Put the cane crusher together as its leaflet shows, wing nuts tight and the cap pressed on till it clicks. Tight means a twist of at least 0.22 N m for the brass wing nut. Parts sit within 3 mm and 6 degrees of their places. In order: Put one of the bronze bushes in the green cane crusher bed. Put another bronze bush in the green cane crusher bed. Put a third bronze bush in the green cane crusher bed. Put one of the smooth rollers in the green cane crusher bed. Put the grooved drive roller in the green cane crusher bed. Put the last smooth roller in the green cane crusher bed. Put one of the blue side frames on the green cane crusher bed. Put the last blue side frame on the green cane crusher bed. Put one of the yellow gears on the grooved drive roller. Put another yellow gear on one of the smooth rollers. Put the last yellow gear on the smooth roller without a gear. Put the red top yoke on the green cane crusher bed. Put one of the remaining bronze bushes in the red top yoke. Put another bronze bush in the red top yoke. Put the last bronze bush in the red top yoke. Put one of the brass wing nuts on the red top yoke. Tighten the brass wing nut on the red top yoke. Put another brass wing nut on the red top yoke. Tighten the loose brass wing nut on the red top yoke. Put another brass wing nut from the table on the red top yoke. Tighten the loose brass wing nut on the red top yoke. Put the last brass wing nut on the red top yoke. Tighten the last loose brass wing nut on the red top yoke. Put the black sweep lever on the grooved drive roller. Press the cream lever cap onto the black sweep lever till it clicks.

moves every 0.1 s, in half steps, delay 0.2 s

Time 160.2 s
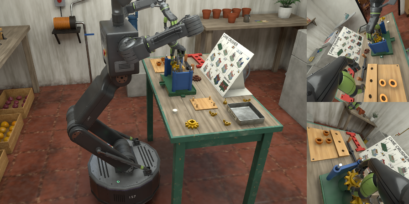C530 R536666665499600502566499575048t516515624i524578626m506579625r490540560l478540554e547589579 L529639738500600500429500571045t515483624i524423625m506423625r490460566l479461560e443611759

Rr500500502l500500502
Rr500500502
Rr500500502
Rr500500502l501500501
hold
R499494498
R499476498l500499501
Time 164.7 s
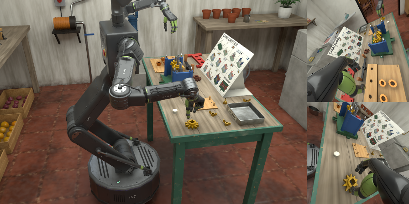C530 R549685539500600500547500588046t515516625i524577625m506578625r490540566l478539560e468640498 L529639738500600500429500571045t515483624i524423625m506423625r490460566l479461560e443611759

hold
hold
R506512498
R512526496
R512536496500502500500
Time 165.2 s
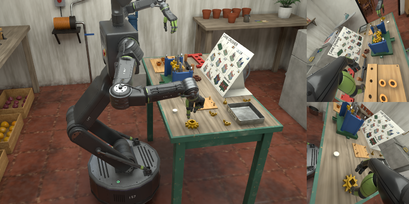C530 R549685539500600500547500588046t515516625i524577625m506578625r490540566l478539560e469639498 L529639738500600500429500571045t515483624i524423625m506423625r490460566l479461560e443611759

R508538497
R502534499
R500526500
R498514501
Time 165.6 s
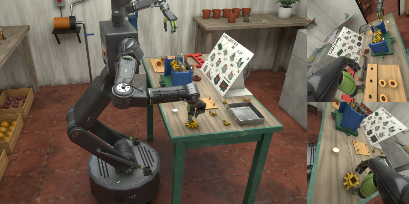C530 R551693538499600500547500588046t515516625i524577625m506578625r490540566l478539560e471639498 L529639738500600500429500571045t515483624i524423625m506423625r490460566l479461560e443611759

R498504501
Re497508502
Rt500505500i500496500m500495500
hold
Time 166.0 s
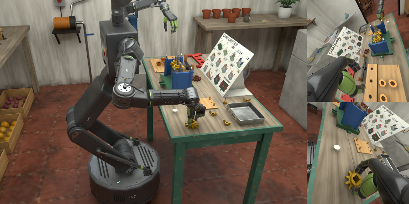C530 R551696538500600500547500588046t515516625i524577625m506578625r490540566l478539560e471639498 L529639738500600500429500571045t515483624i524423625m506423625r490460566l479461560e443611759

Rt500505500i500496500m500495500
Rt500504500i500496500m500495500
Rt500504500i500496500m500495500
Rt500500499i500496500m500495500
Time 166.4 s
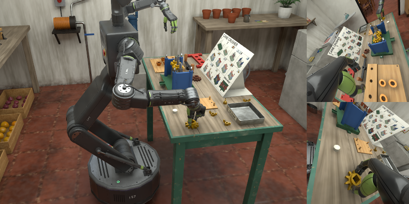C530 R551696538500600500548500588037t515521625i524573625m506572625r490540566l478539560e471640498 L529639738500600500429500571045t515483624i524423625m506423625r490460566l479461560e443611759

Rt500499500i500496501m500500499
R500498500t500502499i499501500m500499499
Rt501515497i499496499m500495498r500500499l501501499
R500496500t502526493i498491497m500489497r500500497l501500497
R500490500t502524494
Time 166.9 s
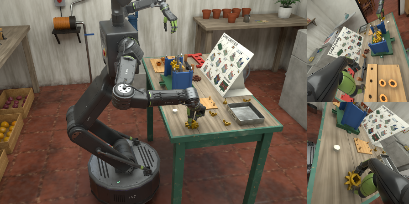C530 R551696538500600500547500588034t515521624i524570626m506570625r490540566l478539560e471640498 L529639738500600500429500571045t515483624i524423625m506423625r490460566l479461560e443611759

R500472500t502521494i499490497m499488496r500500497l501500497
R500452500t502523493i499488497m499487495r500500497l501500497
R498444501t502527492i499486497m499485495
R498448501t502530490i498485496m500484494r500500497l500500498
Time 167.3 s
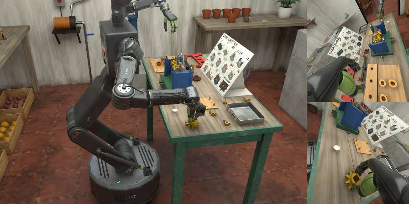C530 R551692538500600500547500588030t515524624i524570625m506570625r490540562l479539556e470639498 L529639738500600500429500571045t515483624i524423625m506423625r490460566l479461560e443611759

R501468502r500501497l500500498
R501488502l500500498
Rr500501498l500501498
hold
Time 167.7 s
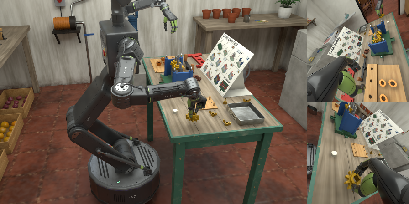C530 R551684538500600500547500588030t515524624i524569625m506569625r490540559l479539554e470638498 L529639738500600500429500571045t515483624i524423625m506423625r490460566l479461560e443611759

R498494501r500501498
R499478506e501506502
R499458518l500501499
R496444545r499501499
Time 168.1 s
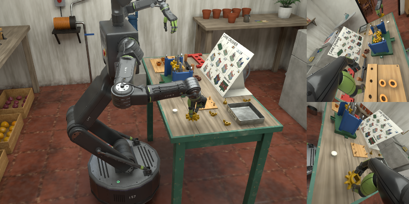C530 R551682538500600501548500588030t515524624i524569625m506569625r490542557l479540552e470639498 L529639738500600500429500571045t515483624i524423625m506423625r490460566l479461560e443611759

R494438572499502498500
R491436584e533484498
R492434589500502500500e542480496
R492436586500504500500e552476499
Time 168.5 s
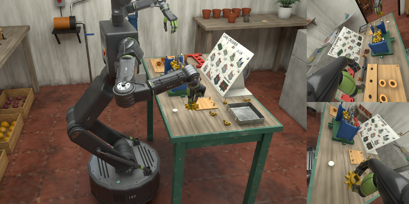C530 R550670552500600500548500588029t515524624i524569625m506569625r490542556l478541551e475636497 L529639738500600500429500571045t515483624i524423625m506423625r490460566l479461560e443611759

R492438586e561468502
R493440588500502500500e571460504
R491444592501504502500
R492448596
